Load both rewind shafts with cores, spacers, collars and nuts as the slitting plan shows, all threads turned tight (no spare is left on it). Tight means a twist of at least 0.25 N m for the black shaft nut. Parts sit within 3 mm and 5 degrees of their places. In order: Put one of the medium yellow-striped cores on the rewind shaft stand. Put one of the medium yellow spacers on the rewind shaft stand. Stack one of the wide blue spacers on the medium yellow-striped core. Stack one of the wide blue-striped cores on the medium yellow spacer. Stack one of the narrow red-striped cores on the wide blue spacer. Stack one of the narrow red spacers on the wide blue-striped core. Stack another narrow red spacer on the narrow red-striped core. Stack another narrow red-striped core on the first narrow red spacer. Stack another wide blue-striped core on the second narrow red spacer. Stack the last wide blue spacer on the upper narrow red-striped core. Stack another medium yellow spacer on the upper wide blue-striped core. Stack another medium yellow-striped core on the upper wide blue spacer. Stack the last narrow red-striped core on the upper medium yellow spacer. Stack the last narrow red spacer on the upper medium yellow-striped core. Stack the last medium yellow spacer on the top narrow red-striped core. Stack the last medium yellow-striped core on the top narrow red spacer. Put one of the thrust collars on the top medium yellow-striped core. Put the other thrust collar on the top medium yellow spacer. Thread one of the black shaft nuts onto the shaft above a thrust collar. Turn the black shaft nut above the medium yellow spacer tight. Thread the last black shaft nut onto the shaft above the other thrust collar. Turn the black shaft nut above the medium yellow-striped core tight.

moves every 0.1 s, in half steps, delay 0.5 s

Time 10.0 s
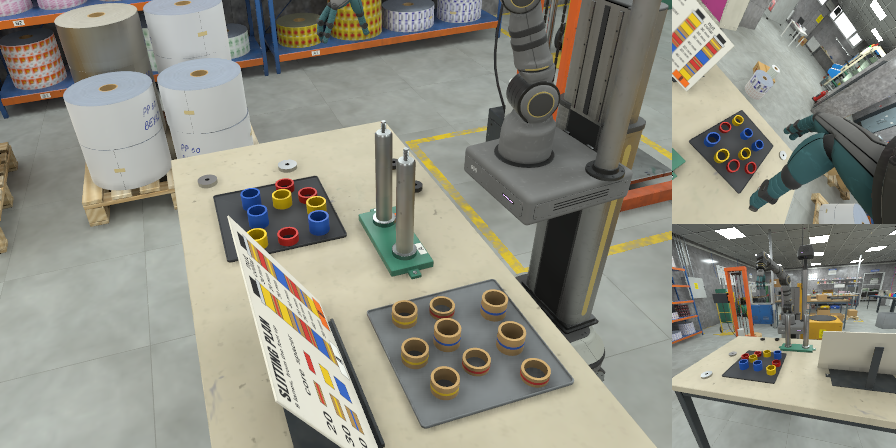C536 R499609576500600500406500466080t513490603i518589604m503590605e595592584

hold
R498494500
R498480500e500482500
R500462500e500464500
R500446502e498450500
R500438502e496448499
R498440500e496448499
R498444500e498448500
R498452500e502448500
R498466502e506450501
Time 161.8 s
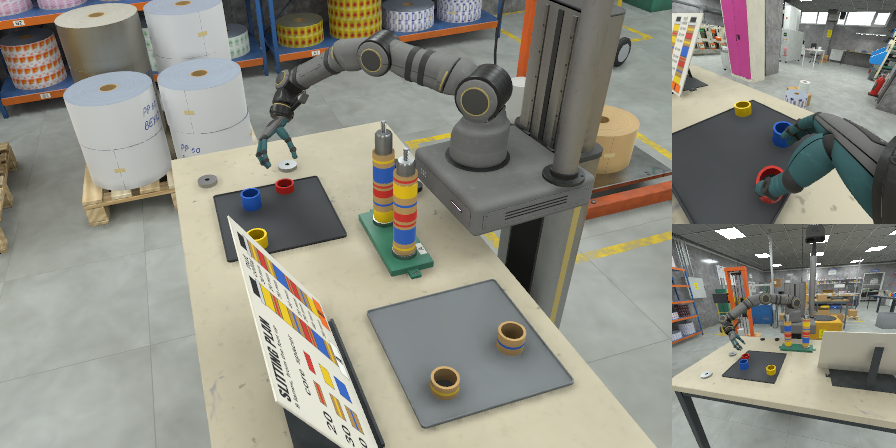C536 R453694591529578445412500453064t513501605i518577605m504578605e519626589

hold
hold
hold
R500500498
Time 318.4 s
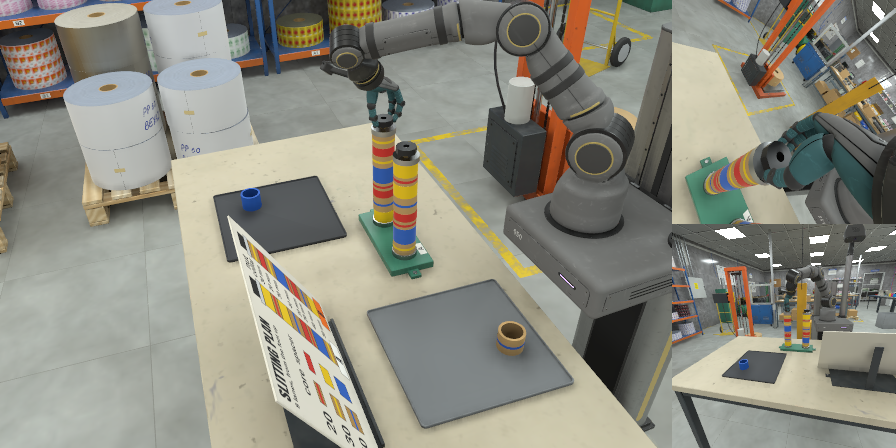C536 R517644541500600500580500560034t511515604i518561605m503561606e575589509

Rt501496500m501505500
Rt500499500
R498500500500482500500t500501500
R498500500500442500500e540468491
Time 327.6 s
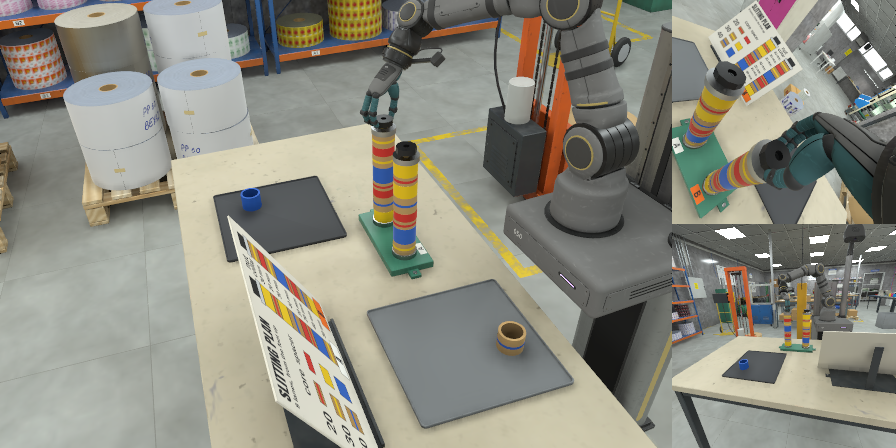C536 R517644541500600500414500450032t511516604i518561605m503560605e598578511

R500500498502594500500
R500500498502596500500
R500500500502600500500
R500498500502604500500
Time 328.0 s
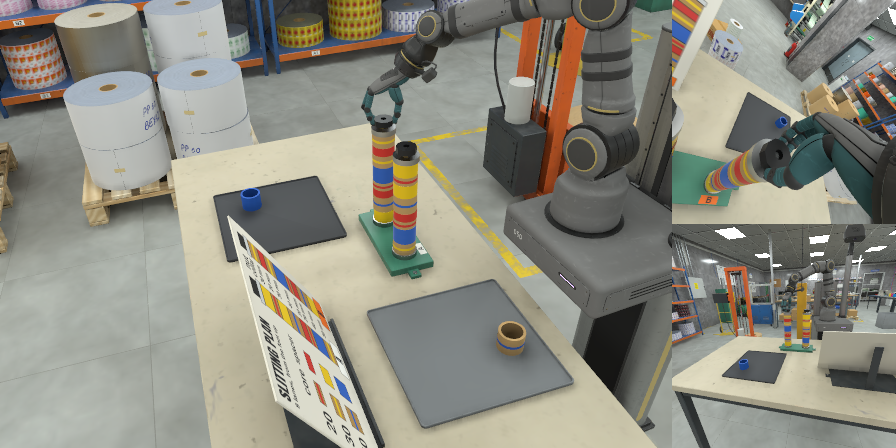C536 R517644541501600499403501523031t512517604i518562605m503559605e605574496

R500498500502602500500t508525493
R500498500504592501500
R500498500502576498500e451516538
R500498500502558498500t510525492
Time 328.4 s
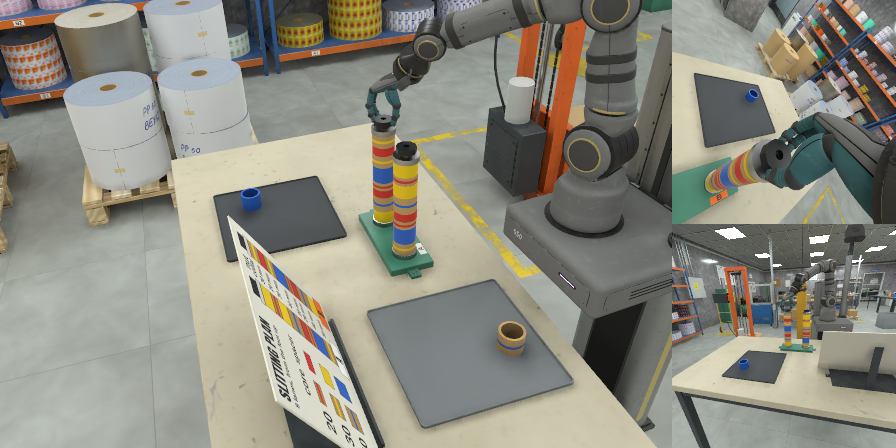C536 R517644541501600499430501571031t510517604i519562605m503560605e605573493

R500498500500536500500
Rt511526492
hold
hold
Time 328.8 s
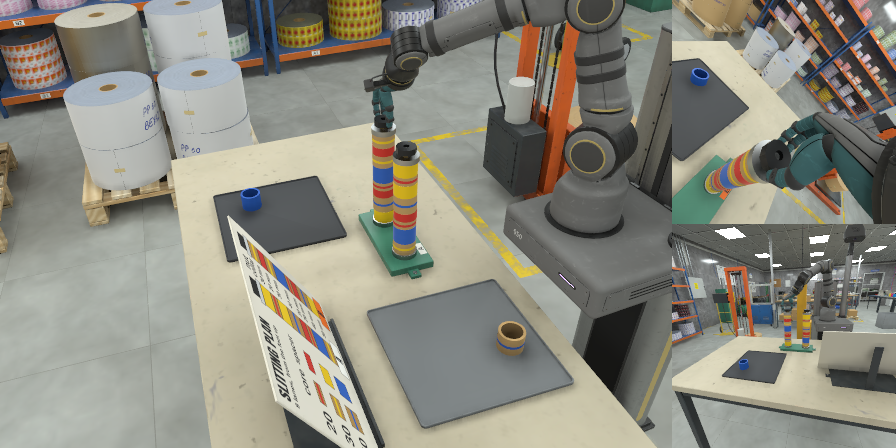C536 R518644541500600499481501598030t509517604i519561605m503559605e599575498

Rt512526492
hold
hold
hold
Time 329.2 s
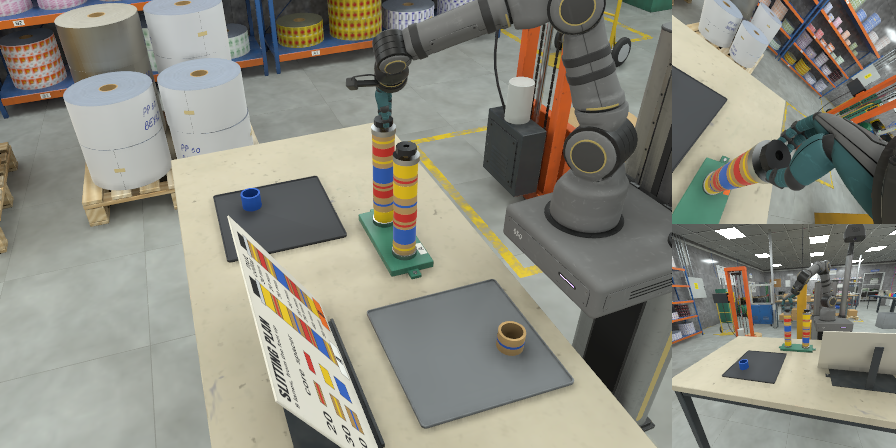C536 R518644541500600500506500600030t509517604i519561605m503559605e594577502

hold
Rt512526492i498482495
hold
hold
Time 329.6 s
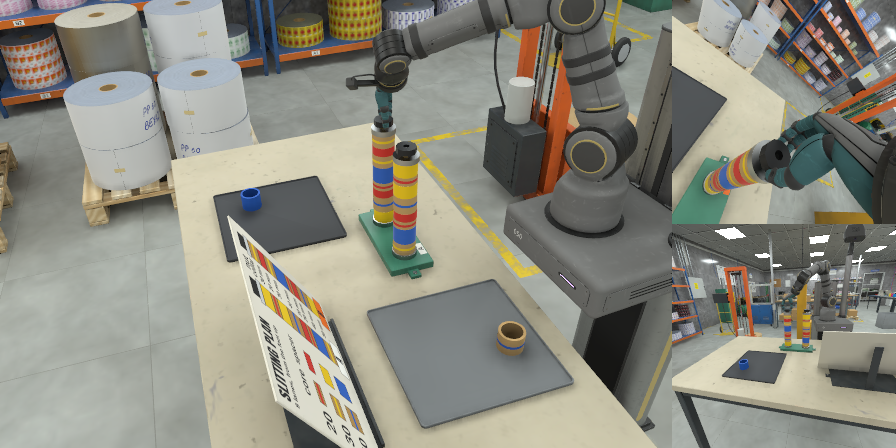C536 R518644541500600500506500600031t510517604i519561605m503559605e594577502

R498498502500518500500
R498498502500532500500
R498498500500540500500
R498498500500538498500t512527491
R498498500500528498500
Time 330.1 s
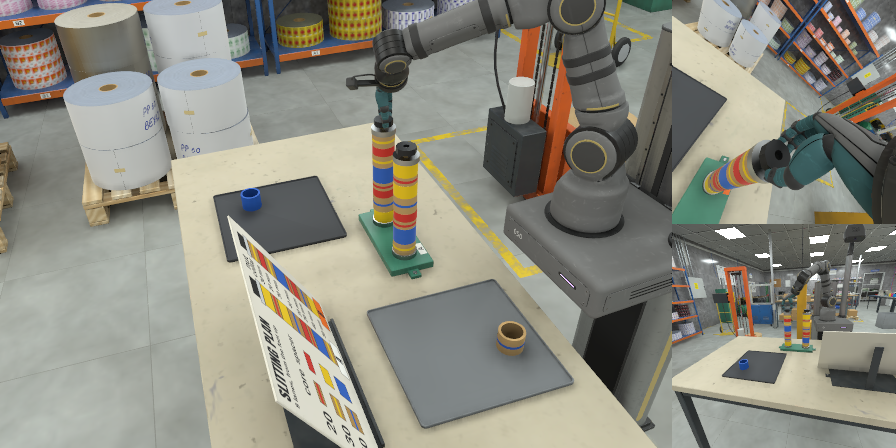C536 R518644541500600500506500600031t511517604i519561605m503559605e594577502

hold
hold
hold
R498498502500518500500
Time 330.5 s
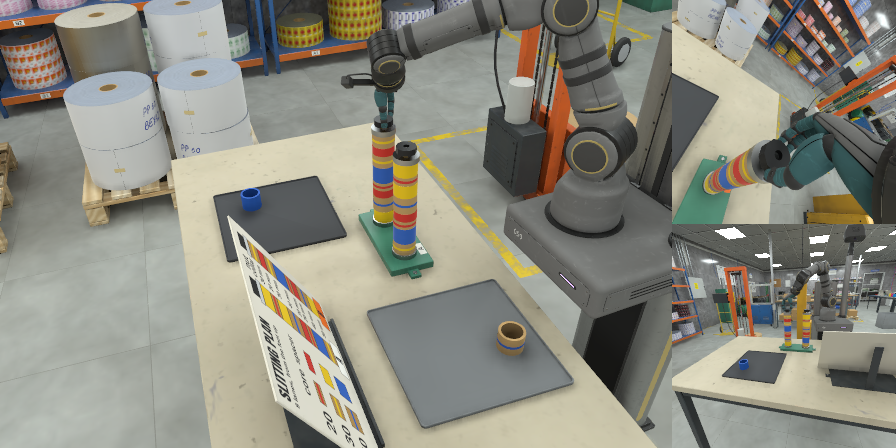C536 R518644541500600500519500598031t511517604i519561605m503559605e591578503

R498498502500532500500t513527491i497481494
R498498502500540500500
R498498502502538500500
R498498502502528500500
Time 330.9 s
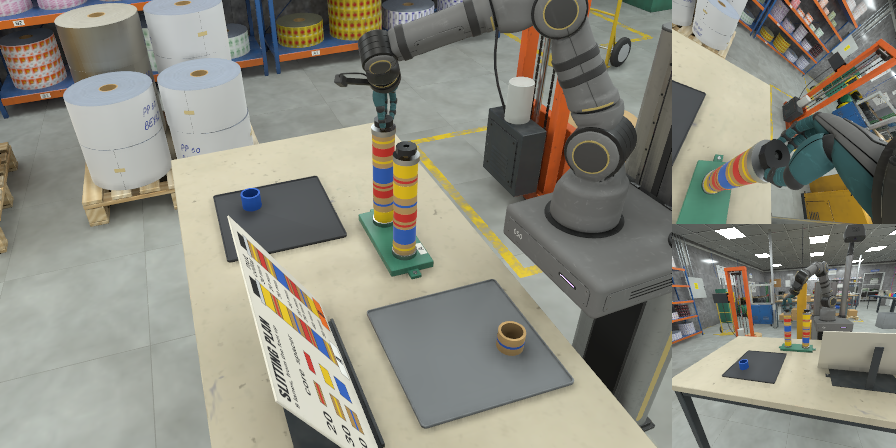C536 R518644540500600500530500595030t512517604i519561605m503559605e588579504

Rt512527491i499482495m501493497
hold
hold
R498498502500528500500
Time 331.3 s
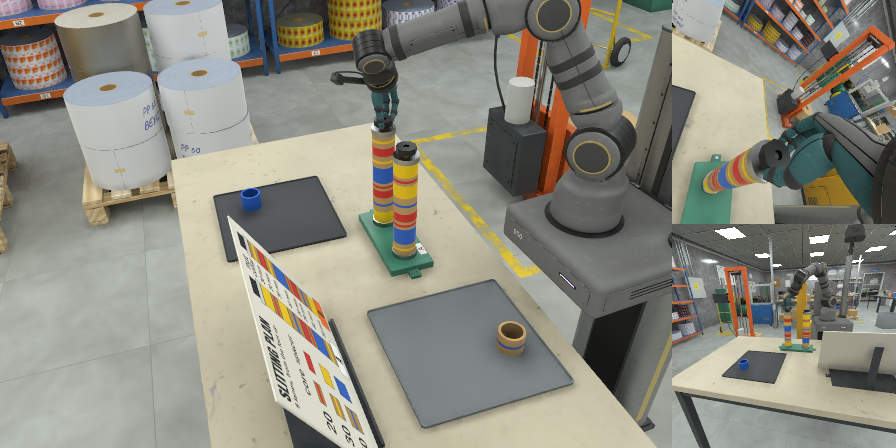C536 R518644540500600499543500590031t512516604i518561605m503558605e585581506

R498498502500552500500
R498498502500568500500e452540524
R498498502500566500500
R498498502500548500500
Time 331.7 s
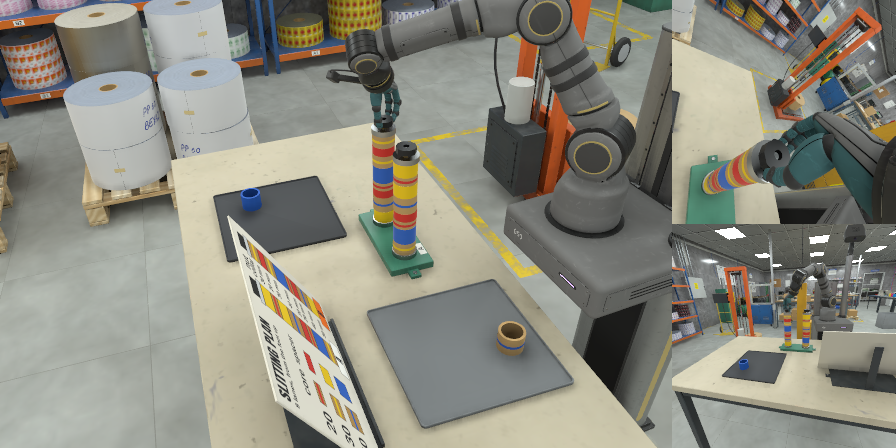C536 R518644540500600500553500585031t513516605i517561605m503558605e582583506

hold
hold
hold
hold
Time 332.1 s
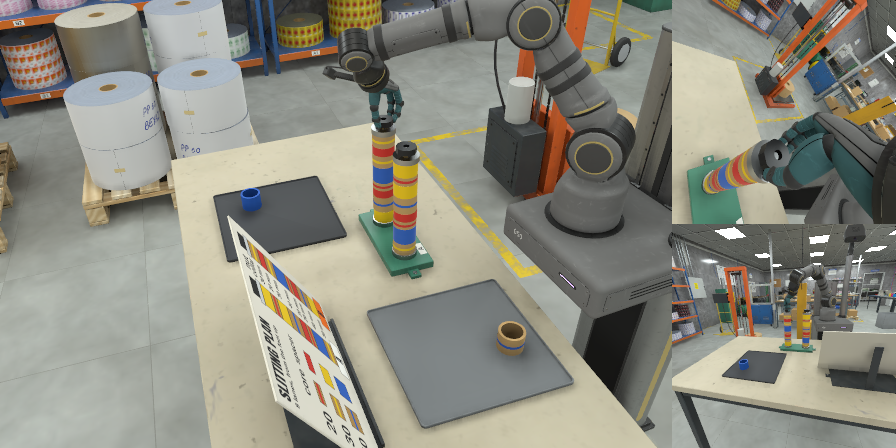C536 R518644540500600500570500572031t513516605i518561605m503558605e578586508

R500498502500498500500t508514497i499491498m500496499
R500498502500494500500t500499500i500499500m500499500
R500498502500490500500i500501500m500501500
R500498502500490500500t501499500i500502500m500502500
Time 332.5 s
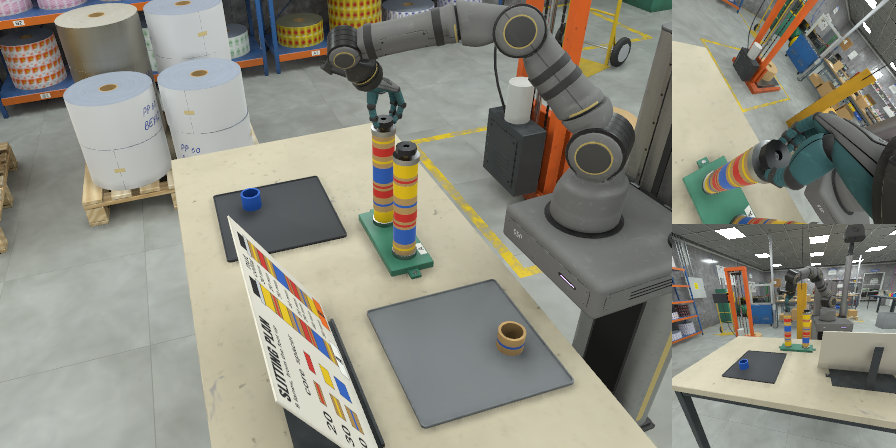C536 R518644540500600500582500557031t511517604i518561605m503559605e574589510

R500498500500488500500t501499500i500503500m500503500
R500498500500484500500t501498500i500503500m500503500
R500500500500466500500t502493500i500508500m500508500
R500500500500444500500t502493500i500506500m500508500
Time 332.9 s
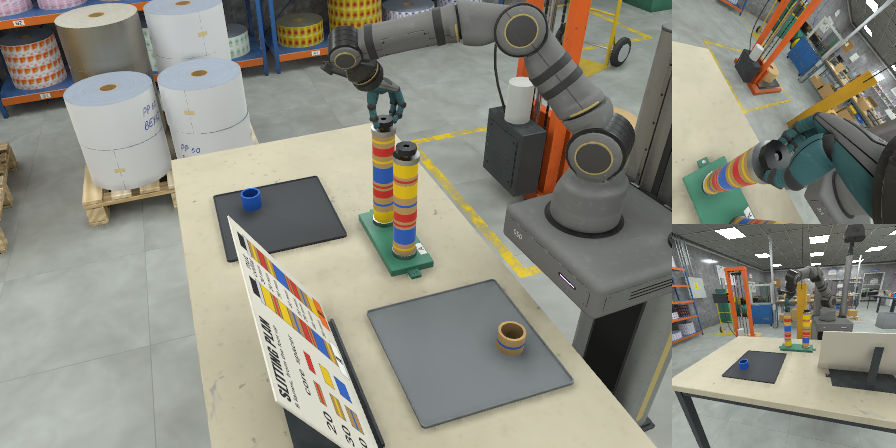C536 R518644540500600500581500559033t510515604i518562605m503559605e575589510

R500500500500418500500t502496500
R500498502500398500500
R500498502500386500500t500501500m501501500
R500498502500382500500t500501500
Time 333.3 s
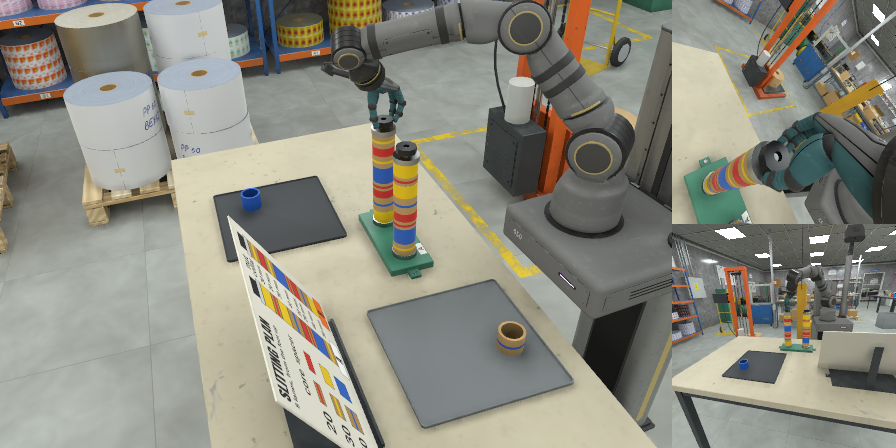C536 R518644541500600500575500566038t511512604i518565605m503562605e576588509

R500498500500382500500
R498500500500382500500t500503500i500497500m500497500
R498500500500386502500t500505500i500495500m500495500
R498498502500396502500t500505500
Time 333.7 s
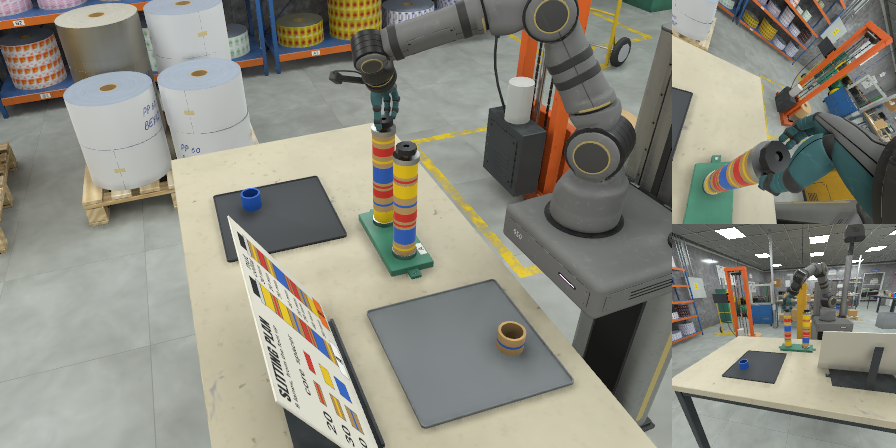C536 R518644541500600500535501594050t513507604i518570605m503570605e585581506

R497496504502426502500t500505500i500495500m500495500
R497496504502456502500t500504500i500495500m500495500
R498498502500480502500t500504500i500495500m500495500
Rt500504500i500494500m500495500
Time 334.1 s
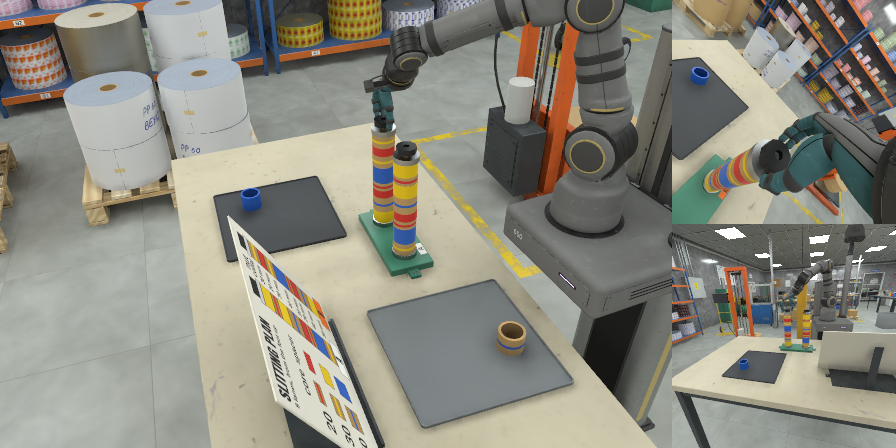C536 R518644541501600499466501594047t513509605i518569605m504569605e600575498

R498500500498502500500t500499500i499500500m500495500
R498500500500514500500t500509499i499494499m500498499
R500502498498544498500t501519496i499488497m500495498
R500500498500578500500t502524494i500485496m500494497
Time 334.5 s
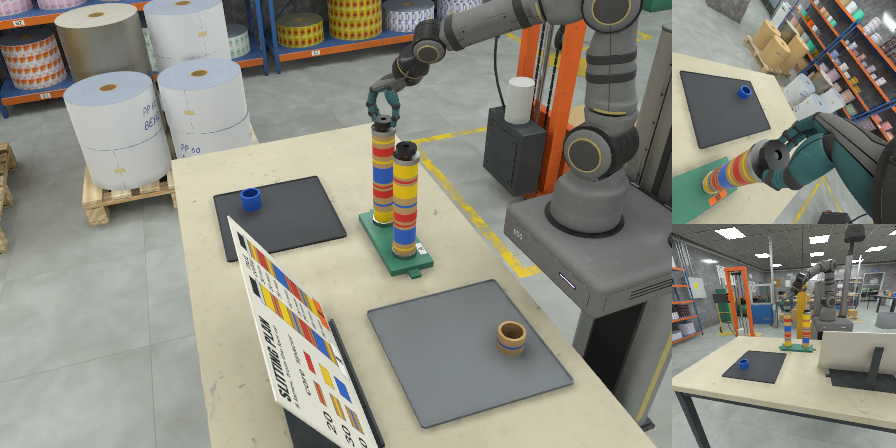C536 R518644541500600501430500572036t513514605i518564606m504562605e606573493

R500500498500600500500t503522494
R500498500502604500500t506523494i499483496m500492498e448514543
R502498500502598500500t511523493i497483495m500491497
R502498500502588500500t516522494
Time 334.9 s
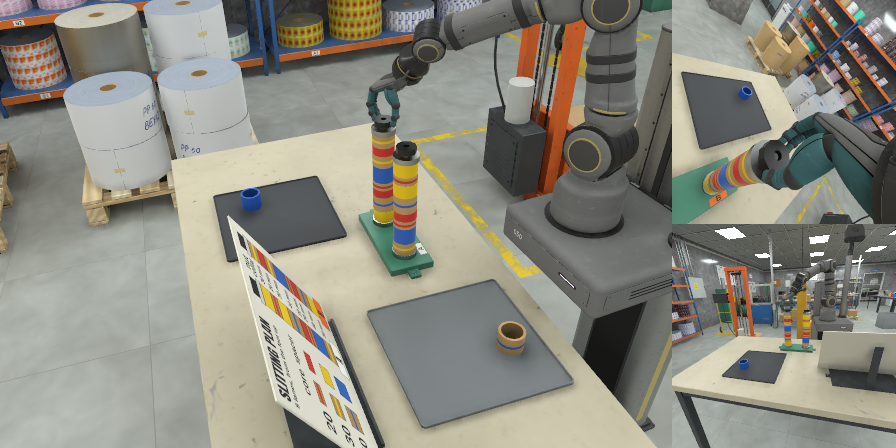C536 R517644541500600500432500574034t512515605i518562606m504560605e606573493

R500498498502572500500t519523494
R494498497502554498500t518522494i498484495m500497499
R490498497500534498500t519521494m500499500
Rt512519495i499486496m500498500
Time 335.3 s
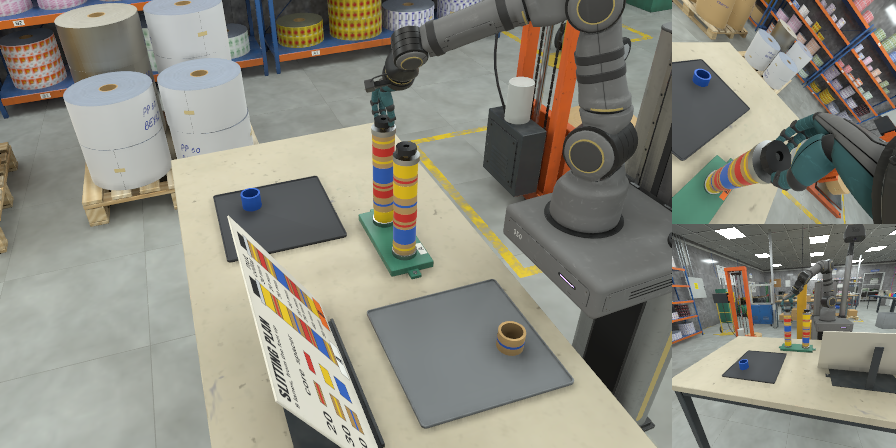C536 R517644541500600499480501598029t502519603i521561605m504561605e600575497

hold
hold
hold
R492498499500490500500t513517496
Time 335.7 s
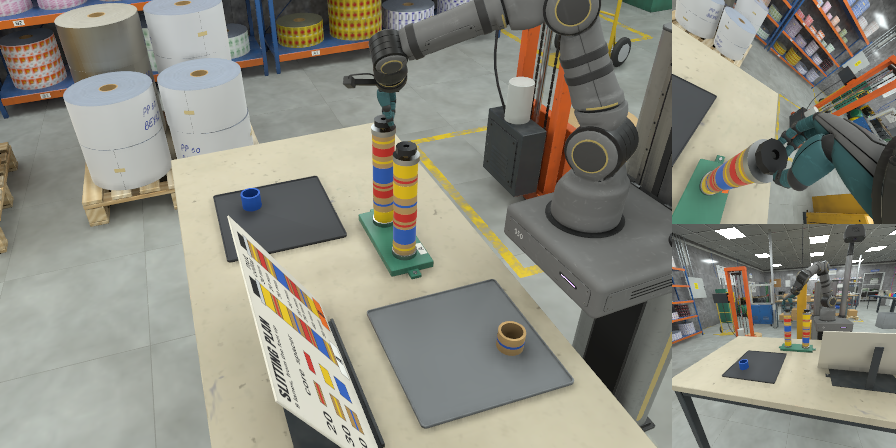C536 R519644541500600500520500598023t501522602i519560605m503555603e592578503

R492498499500478500500t513509499i498492498m500502500
R492498499498470502500t511495502i499504500m500511501
R492498499498470502500t508485503i499513501m500517502
R492498499498476500500t508483502i499514500m500516501
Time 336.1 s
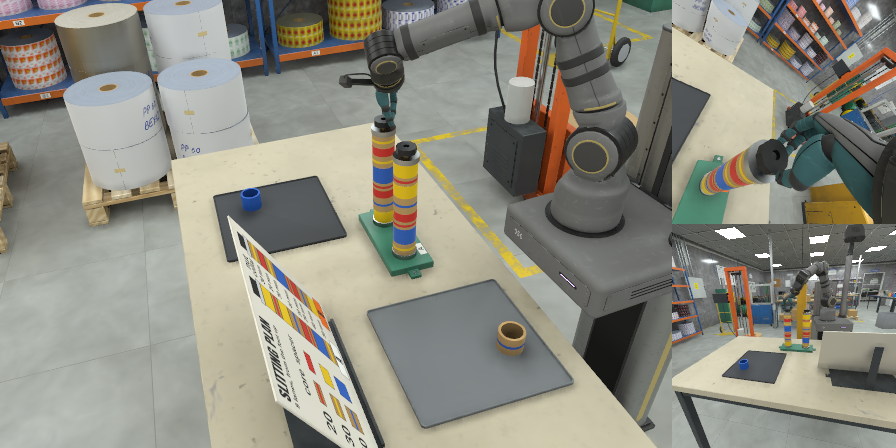C536 R519644541500600500524500597022t499523602i520560605m503555604e590579504

R494498499500484500500t510484501
R498500500500490500500t508492500i499504500
Rt504498500
R498500500i500499500
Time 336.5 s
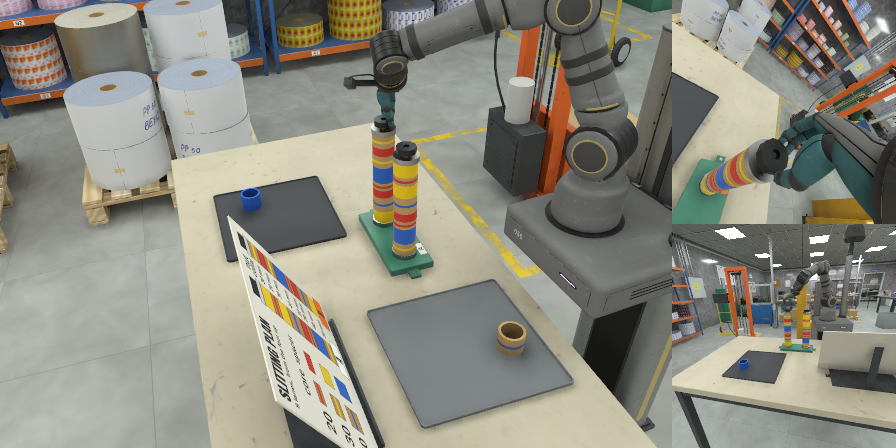C536 R519644541500600500512500599028t501520603i519562605m503561604e592577503

hold
hold
hold
hold
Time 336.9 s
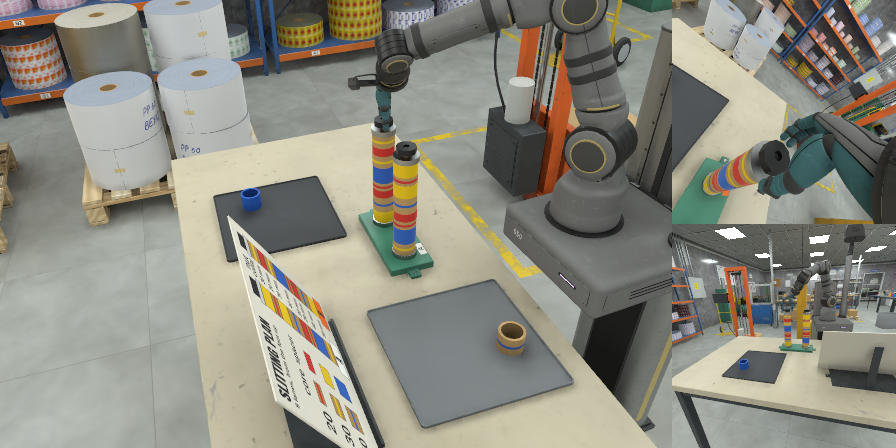C536 R518644541500600500502500600058t512504604i518575605m503574605e594576501

R500500500
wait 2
R500474498
R506446497
R530420486
R556412477
R573416469
R573426469
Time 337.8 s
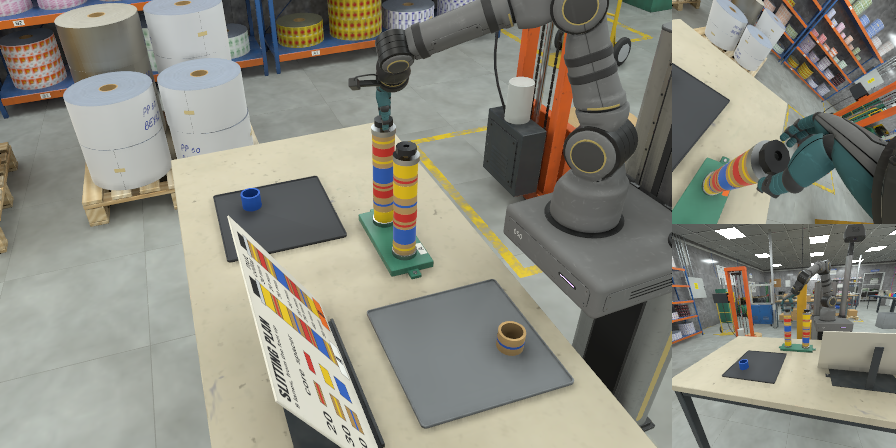C536 R518644541500600500502500600056t513505604i518573605m503574605e595576501

R558442475
R539458483
R519474492
R508488497
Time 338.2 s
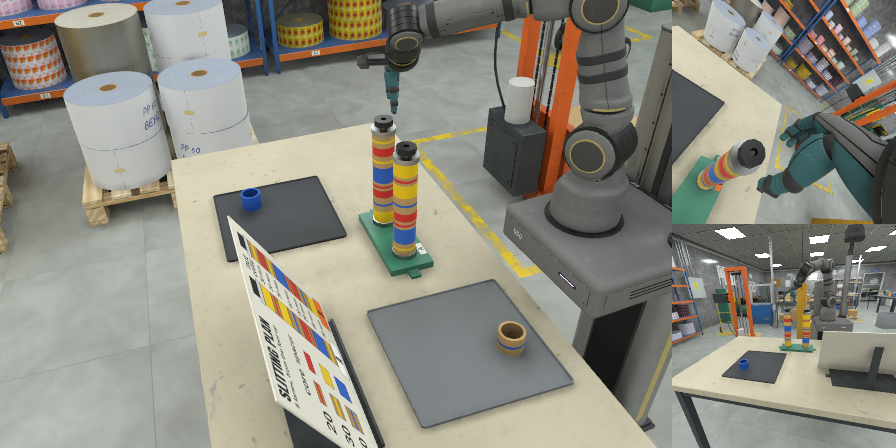C536 R524631538499600500502500600056t513505604i518573605m503574605e600574496

hold
hold
hold
hold
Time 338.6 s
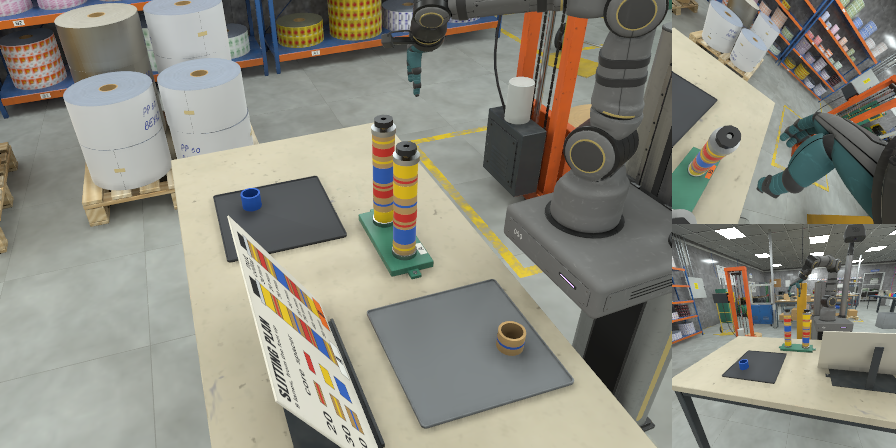C536 R533621534499600500502500600056t513505604i518573605m503574605e611573486

hold
hold
hold
hold
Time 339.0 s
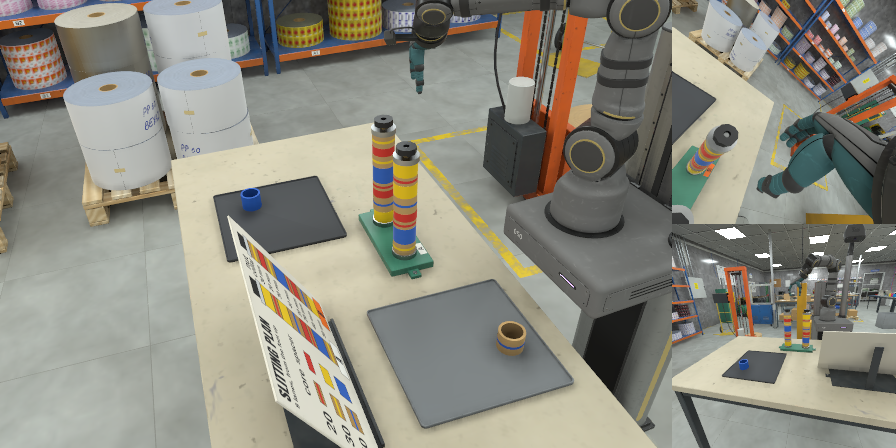C536 R534621534500600500502500600056t513505604i518573605m503574605e612573485

hold
hold
hold
hold
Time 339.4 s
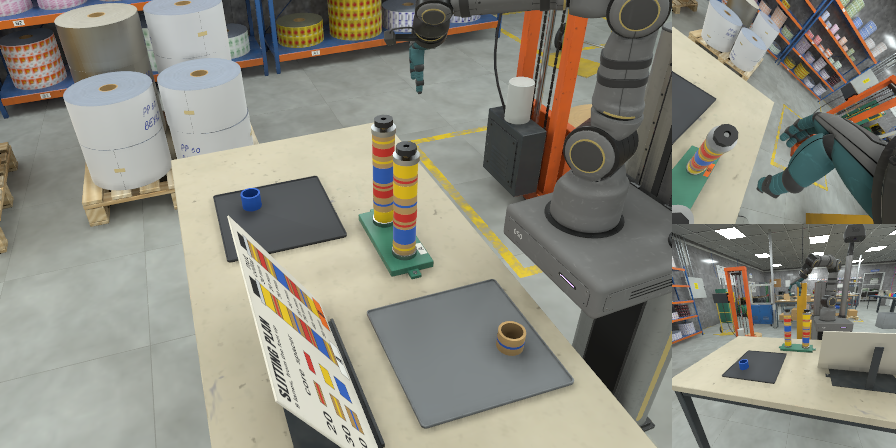C536 R534621534500600500502500600056t513505604i518573605m503574605e612573485

done
